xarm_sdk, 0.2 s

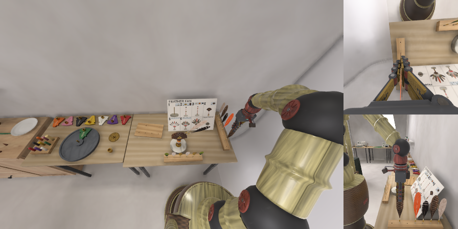R 551 -169 230, 0 0 -100, -20 98 0, 0. Base. Camera 52 203 939, 61 11 -79, 17 -98 0
arm.set_servo_cartesian([551.0, -168.6, 229.6, 180.0, -0.2, -168.6])
arm.set_gripper_position(1)
base.move(0.0, 0.0, 0.0)

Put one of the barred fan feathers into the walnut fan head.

arm.set_servo_cartesian([551.2, -168.2, 243.9, 180.0, -0.1, -168.6])
arm.set_gripper_position(0)
